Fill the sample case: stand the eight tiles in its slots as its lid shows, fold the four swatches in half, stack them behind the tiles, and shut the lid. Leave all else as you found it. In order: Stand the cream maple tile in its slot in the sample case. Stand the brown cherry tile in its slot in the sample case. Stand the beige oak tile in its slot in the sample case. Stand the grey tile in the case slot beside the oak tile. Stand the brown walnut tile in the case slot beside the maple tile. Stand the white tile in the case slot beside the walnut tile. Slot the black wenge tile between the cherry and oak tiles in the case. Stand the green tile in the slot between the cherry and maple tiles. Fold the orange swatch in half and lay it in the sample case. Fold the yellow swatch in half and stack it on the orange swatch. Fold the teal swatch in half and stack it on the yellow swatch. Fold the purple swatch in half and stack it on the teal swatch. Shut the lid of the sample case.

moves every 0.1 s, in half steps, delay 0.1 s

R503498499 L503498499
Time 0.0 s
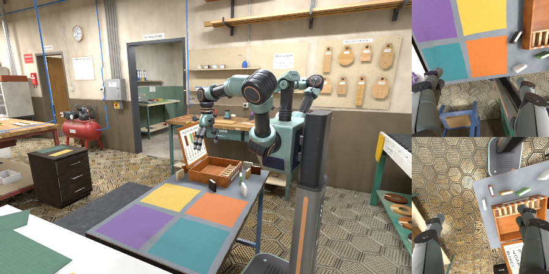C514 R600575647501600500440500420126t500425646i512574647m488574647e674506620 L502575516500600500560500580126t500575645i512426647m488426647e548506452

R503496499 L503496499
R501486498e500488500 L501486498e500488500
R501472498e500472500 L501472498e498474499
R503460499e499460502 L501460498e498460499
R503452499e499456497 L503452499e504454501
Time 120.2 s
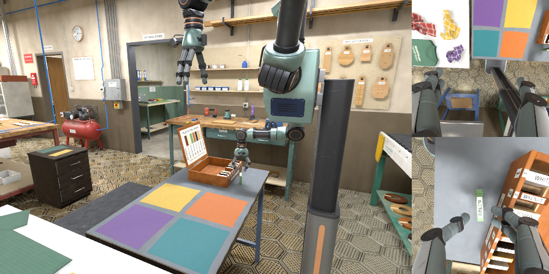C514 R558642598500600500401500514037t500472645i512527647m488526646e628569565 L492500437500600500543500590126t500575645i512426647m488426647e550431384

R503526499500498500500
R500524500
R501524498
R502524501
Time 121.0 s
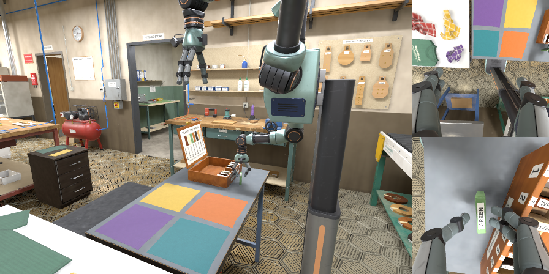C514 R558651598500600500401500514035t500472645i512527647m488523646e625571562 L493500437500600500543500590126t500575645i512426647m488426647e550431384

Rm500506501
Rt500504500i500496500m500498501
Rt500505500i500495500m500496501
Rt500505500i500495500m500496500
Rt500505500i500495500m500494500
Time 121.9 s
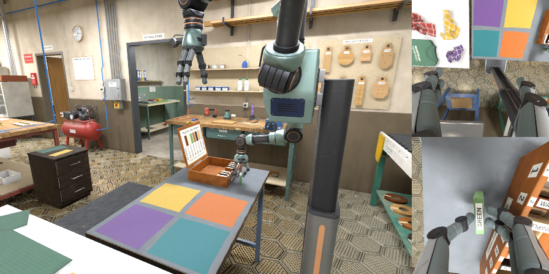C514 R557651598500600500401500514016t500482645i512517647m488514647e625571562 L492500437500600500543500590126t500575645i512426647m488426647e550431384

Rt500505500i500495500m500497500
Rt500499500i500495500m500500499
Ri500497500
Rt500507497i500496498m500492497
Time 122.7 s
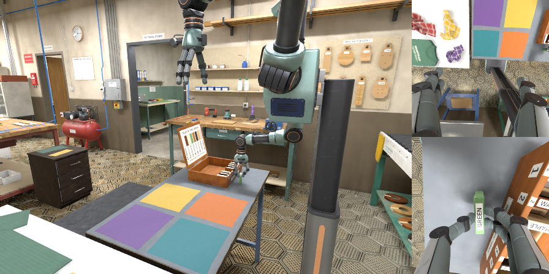C514 R558651598500600500401500514010t500485645i512513646m488512647e625571562 L492500437500600500543500590126t500575645i512426647m488426647e550431384

hold
Rm500486494
hold
R503496499
R503484499
R502468501
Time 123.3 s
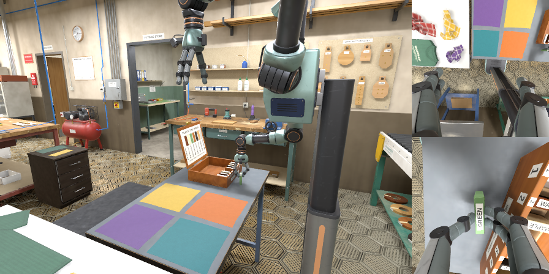C514 R558650598500600500401500514010t500485645i512513646m488512647e625571562 L492500437500600500543500590126t500575645i512426647m488426647e550431384

R502458501500498500500
R503454499500496500500
R503448499500490500500
R502442501500484500500
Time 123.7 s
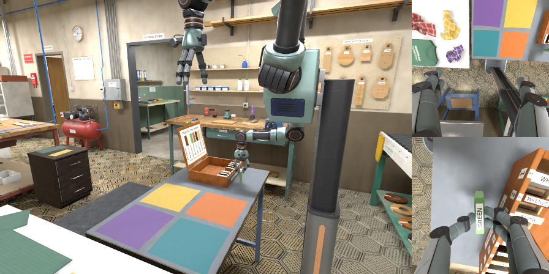C514 R558641598500600500401500510010t500485645i512513646m488512647e629569565 L492500437500600500543500590126t500575645i512426647m488426647e550431384

R499442504500480500500
R496448507500476500500
R490458512500470500500
R485468514498466499500
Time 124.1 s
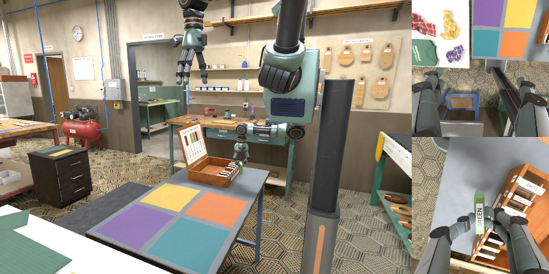C514 R556631599500600501400500493010t500485645i512513646m488512647e630567570 L492500437500600500543500590126t500575645i512426647m488426647e550431384

R481476515498464499500
R478482516500464500500
R478490516500464500500
R478496516499464502500
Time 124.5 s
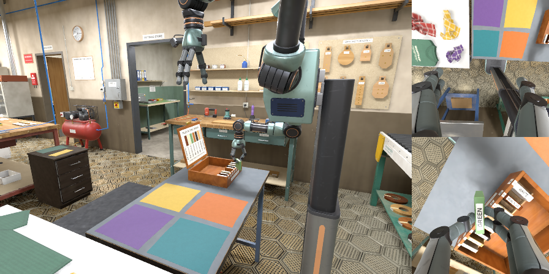C514 R552627603500600500405500468010t500485645i512513646m488512647e625567572 L492500437500600500543500590126t500575645i512426647m488426647e550431384

R478500516499464502500
R480500517500464500500
R477500518500464500500
R478500516500464500500
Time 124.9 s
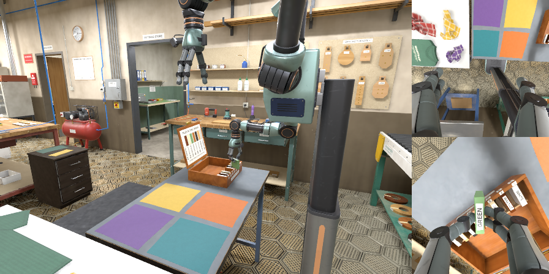C514 R547627607500600499417500444010t500485645i512513646m488512647e619568573 L492500437500600500543500590126t500575645i512426647m488426647e550431384

R478500516499464502500
R478500516501464503500
R477500518502464501500
R477500518500464500500
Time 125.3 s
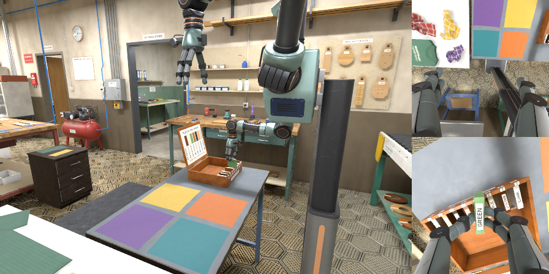C514 R542628610500600500434499425010t500485645i512513646m488512647e613568574 L492500437500600500543500590126t500575645i512426647m488426647e550431384

R478500516500464500500t500516493m500485493
R481504515499466502500
R484508512500472500500
R489514509500480500500
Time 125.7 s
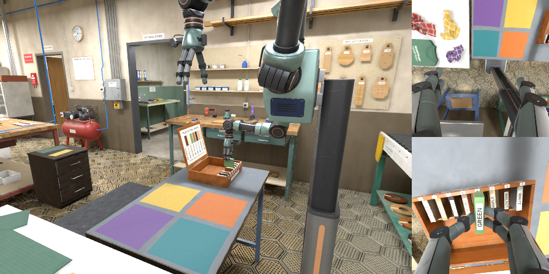C514 R538629613500600499454499411010t500485645i512513646m488512647e607568575 L492500437500600500543500590126t500575645i512426647m488426647e550431384

R494524505502488501500
R499532502
R500534500
R502532501
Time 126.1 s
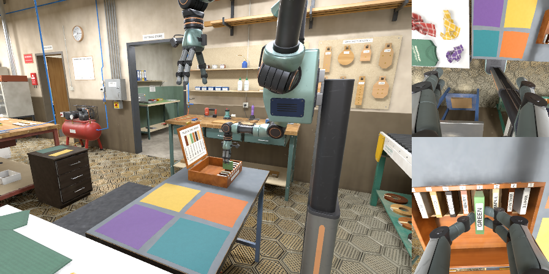C514 R537636614500600499458499409010t500485645i512513646m488512647e604568573 L492500437500600500543500590126t500575645i512426647m488426647e551431384

R503520499
hold
hold
hold
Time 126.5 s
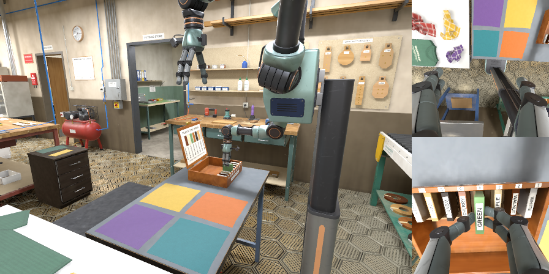C514 R537638614500600500458499409010t500485645i512513646m488512647e604568573 L492500437500600500543500590126t500575645i512426647m488426647e550431384

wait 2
R503498497497496501500
R506500495497492501500
R506502495
R504504495
